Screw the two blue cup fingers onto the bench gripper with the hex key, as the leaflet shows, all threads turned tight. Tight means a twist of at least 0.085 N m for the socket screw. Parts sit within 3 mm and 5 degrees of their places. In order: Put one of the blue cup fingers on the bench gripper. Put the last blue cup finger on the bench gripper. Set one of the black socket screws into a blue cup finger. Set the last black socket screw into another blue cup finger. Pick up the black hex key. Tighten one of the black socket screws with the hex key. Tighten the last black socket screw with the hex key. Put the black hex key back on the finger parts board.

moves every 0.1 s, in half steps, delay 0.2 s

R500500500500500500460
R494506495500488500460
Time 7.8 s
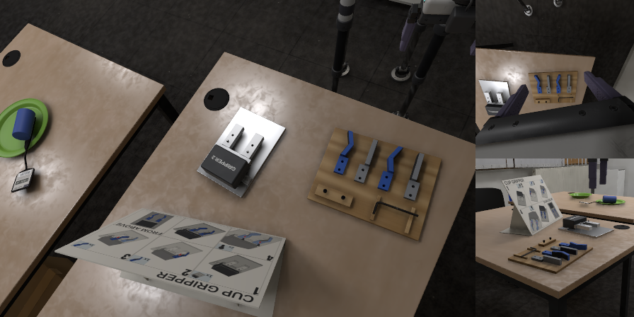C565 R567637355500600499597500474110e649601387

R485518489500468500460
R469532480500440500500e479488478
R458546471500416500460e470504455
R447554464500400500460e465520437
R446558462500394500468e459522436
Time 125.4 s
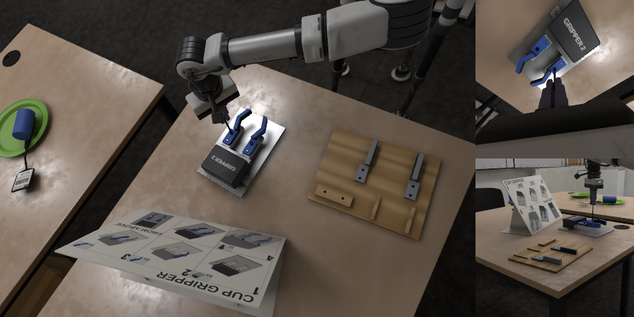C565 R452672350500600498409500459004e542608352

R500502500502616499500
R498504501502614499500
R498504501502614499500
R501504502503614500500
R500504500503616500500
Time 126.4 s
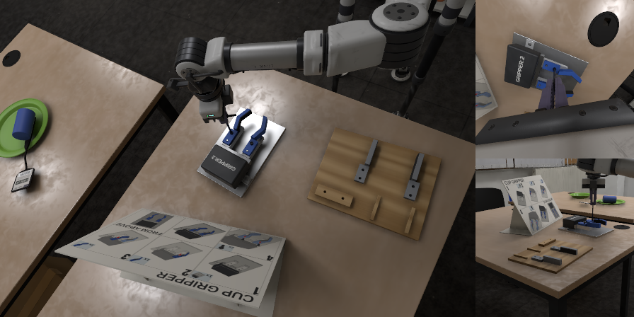C565 R452673350501600499509501600004e542617349

R500504500502616499500
R500504500503616500500
R498504501503614500500
R498504501500614500500
R498504501500616500500
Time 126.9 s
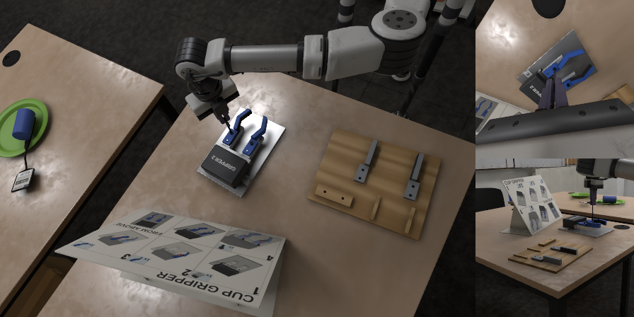C565 R452673350501600499591499542004e542620348

R498504501502616499500
R500504500503614500500
R498504501503614500500
R498504501502612499500
R498504501500602500500
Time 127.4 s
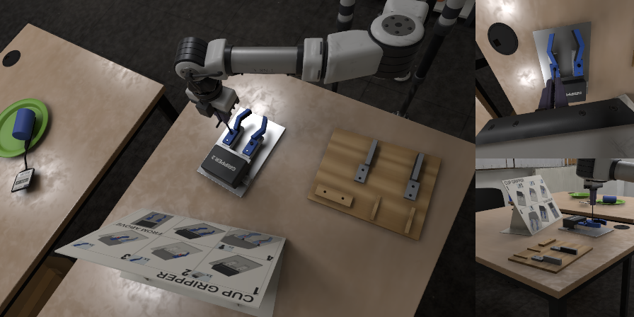C565 R452673350501600499582498443004e542623348

R500504500500584500528
R500504500503548500500
R498504501502518499500
hold
hold
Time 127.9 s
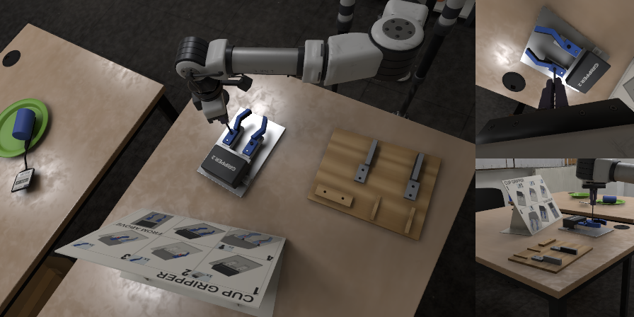C565 R452673350501600499517499401010e542624348

hold
R500498500501496502500
R500484500500484500500
R500470500498466501500
R500464500498432501500
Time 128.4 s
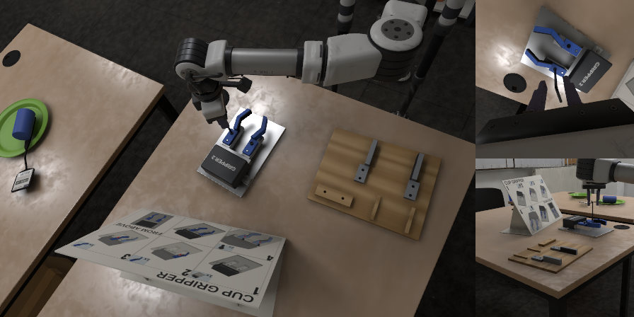C565 R452673350501600499516499401032e542624348

R500470500499400498500
R499484498499386498500
R499494498499384498500
R499500498499382498500
R500500500499382498500
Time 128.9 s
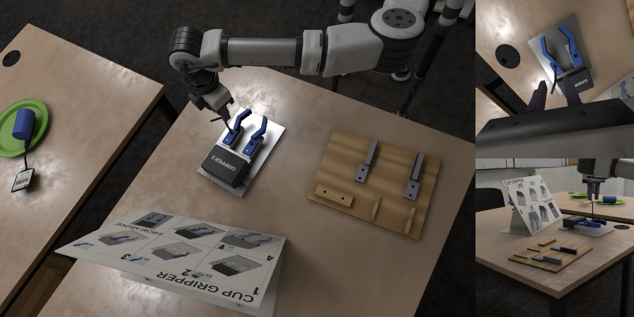C565 R452666350502600499574498433032e541619349

R500500500497384500500
R500500500497384500500
R498502501496384498500
R497500500496382498500
R497500500496382498500
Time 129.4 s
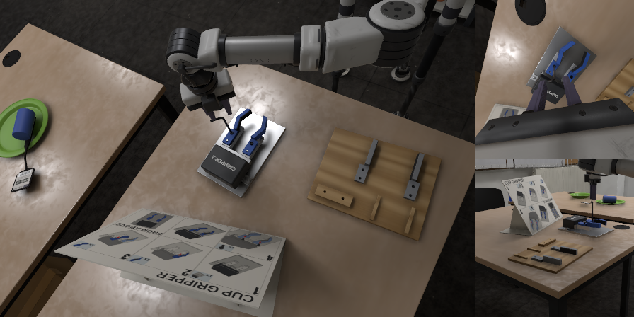C565 R452666350503600500595497532032e540616350

R500500500496384498500
R500500500496384501500
R500500500496384501500
R502500499494384499500e501492502
R500500500494382499500
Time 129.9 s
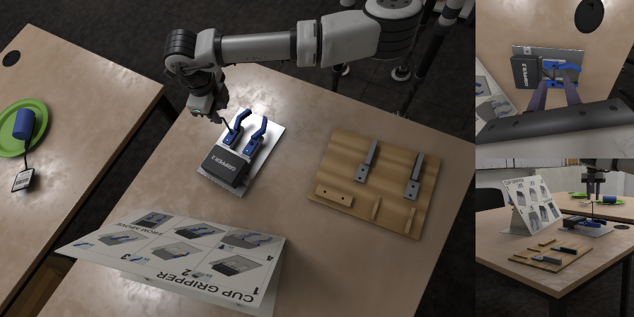C565 R451666350504600500518499598032e539613351

R500500500494382499500
R500500500496384501500
R500500500496384501500
R502500499494382499500
R500500500494382499500
